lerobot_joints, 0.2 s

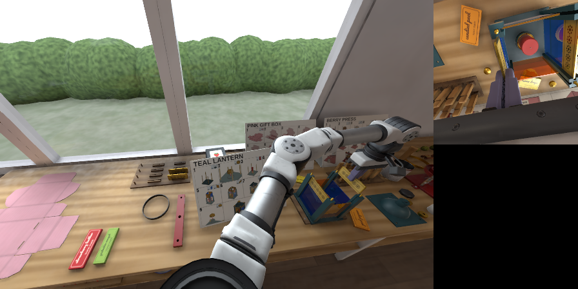R joints 35 99 91 54 82 94 90, 550 -591 214, 0 0 -100, -1 100 0, 2. Torso joints 673. Base. Head -7 39. Camera 255 -10 676, 77 -9 -63, -12 -99 0
{"j1.pos": 35.0, "j2.pos": 98.7, "j3.pos": 91.2, "j4.pos": 54.2, "j5.pos": 82.3, "j6.pos": 94.2, "j7.pos": 90.2, "grip.pos": 2, "t1.pos": 672.7, "forward.pos": 0.0, "left.pos": 0.0, "turn_left.pos": 0.0, "pan.pos": -7.0, "tilt.pos": 38.9}

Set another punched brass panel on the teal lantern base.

{"j1.pos": 34.9, "j2.pos": 98.3, "j3.pos": 91.3, "j4.pos": 54.5, "j5.pos": 82.5, "j6.pos": 93.8, "j7.pos": 90.1, "grip.pos": 0, "t1.pos": 672.7, "forward.pos": -0.1, "left.pos": 0.0, "turn_left.pos": 0.0, "pan.pos": -7.1, "tilt.pos": 38.9}
